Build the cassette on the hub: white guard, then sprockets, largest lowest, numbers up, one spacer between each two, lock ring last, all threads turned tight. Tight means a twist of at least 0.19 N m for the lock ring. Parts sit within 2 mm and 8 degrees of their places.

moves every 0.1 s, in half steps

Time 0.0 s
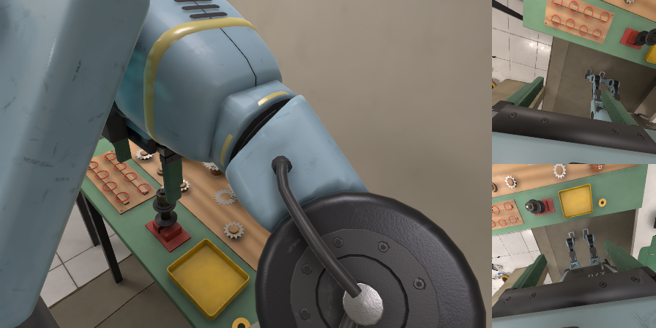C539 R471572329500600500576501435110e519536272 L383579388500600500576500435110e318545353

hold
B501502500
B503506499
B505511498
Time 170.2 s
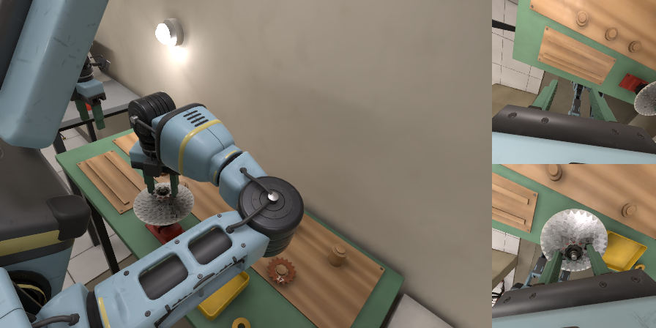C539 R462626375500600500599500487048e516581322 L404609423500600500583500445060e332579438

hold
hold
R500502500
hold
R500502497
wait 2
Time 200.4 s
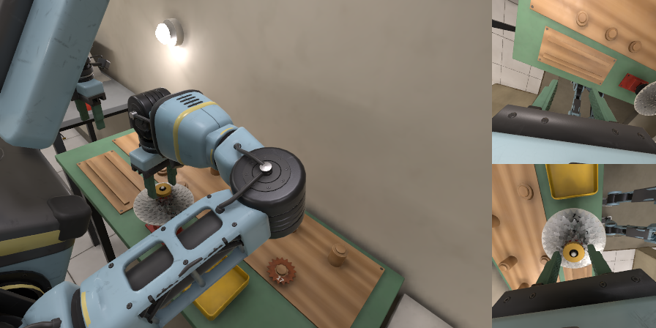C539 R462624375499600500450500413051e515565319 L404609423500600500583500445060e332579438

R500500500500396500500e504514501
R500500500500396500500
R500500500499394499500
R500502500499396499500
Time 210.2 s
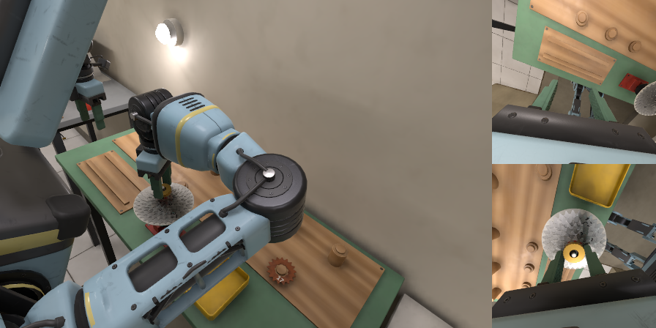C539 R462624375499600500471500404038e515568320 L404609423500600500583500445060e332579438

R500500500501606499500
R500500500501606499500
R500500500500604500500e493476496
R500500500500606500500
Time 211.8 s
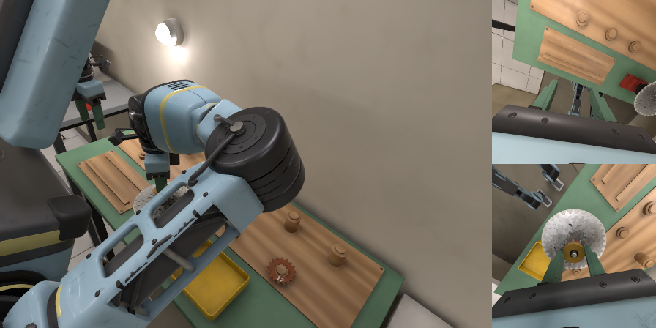C539 R461624375499600500480500598038e508550317 L404609423500600500583500445060e332579438

R501500501500512500500
R501500501500524500500
R500500500501528499500e490484499
R500500500501526499500
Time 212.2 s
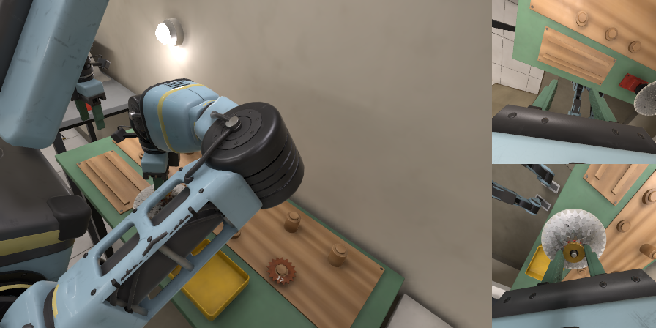C539 R462624375500600500496500600038e507548316 L404609423500600500583500445060e332579438

R500500500500518500500
hold
hold
R500500500500502500513
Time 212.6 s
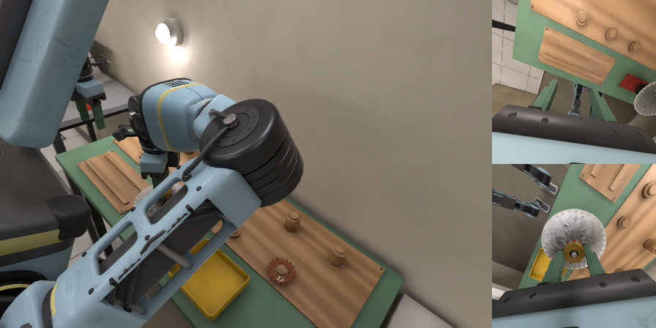C539 R462624375500600500501500600038e507547316 L404609423500600500583500445060e332579438

hold
hold
R500500500500500500500
R500498500
R500488500
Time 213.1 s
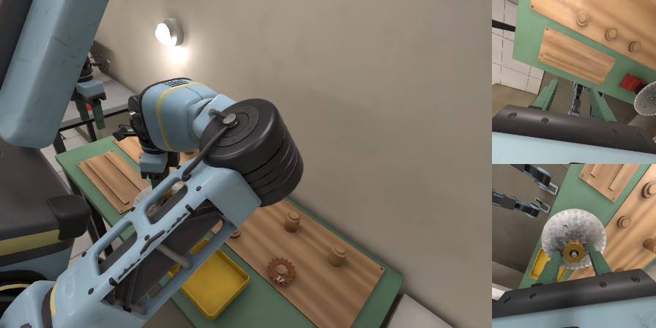C539 R462624375500600500501500600051e507547316 L404609423500600500583500445060e332579438

R500476500
R503460497
R510446490
R526446475
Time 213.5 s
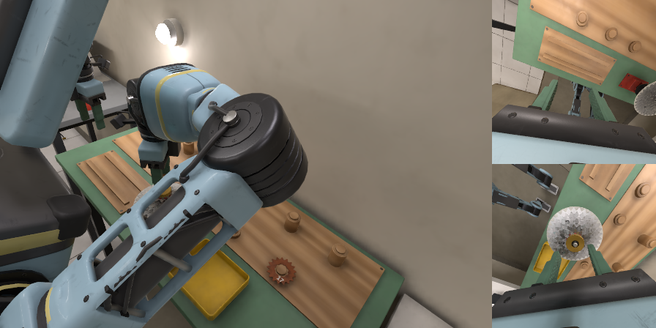C539 R463614373500600501501499600051e507544313 L404609423500600500583500445060e332579438

R543456461
R556466448
R563470441e544510426
R565474441e547522426
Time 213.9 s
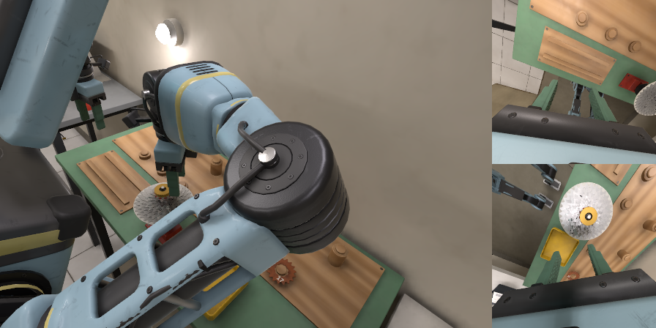C539 R475607362500600501501499600051e514543298 L404609423500600500583500445060e332579438

R565474441e540522424
R563474444e533520426
R557474447e530530434
R543482461e522526454
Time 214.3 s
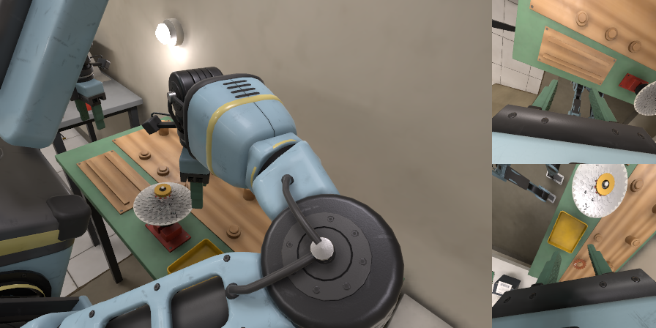C539 R488601350500600501501499600051e522549282 L404609423500600500583500445060e332579438

R526490475
R513494490
hold
R500500500
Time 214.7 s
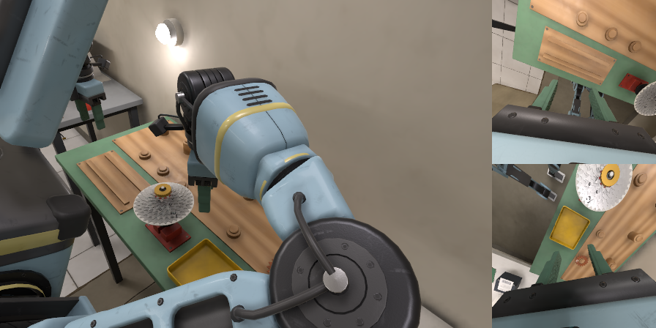C539 R491600348500600501501499600051e524551278 L404609423500600500583500445060e332579438

hold
hold
hold
hold
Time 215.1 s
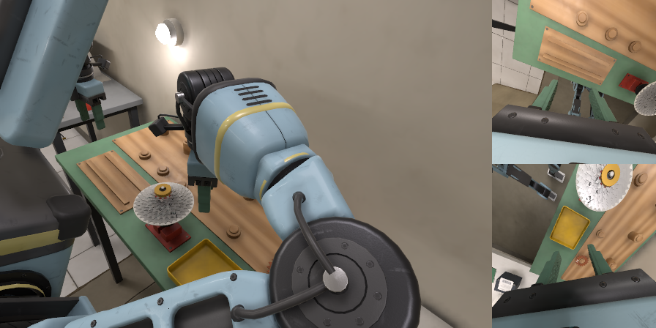C539 R491600348500600500501500600051e524551278 L404609423500600500583500445060e332579438

hold
hold
hold
hold
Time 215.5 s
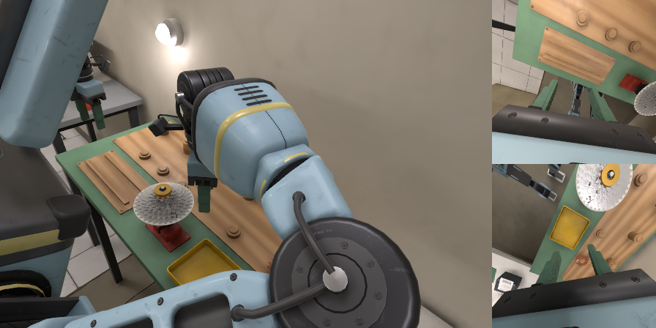C539 R491600348500600500501500600051e524551278 L404609423500600500583500445060e332579438

done
